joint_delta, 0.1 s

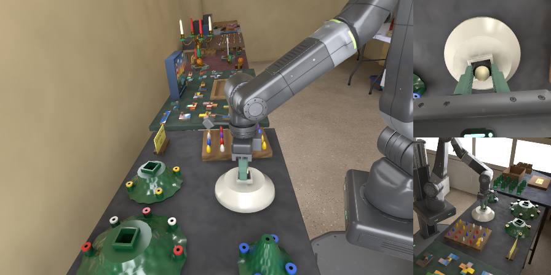R joints -31 26 97 0 58 19, 452 165 72, 0 0 -100, 22 -98 0, 32. Torso joints 301. Base. Camera 300 649 478, 40 -77 -50, -90 -42 -9

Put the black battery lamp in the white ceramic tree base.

R500500500500500500511 B500500500
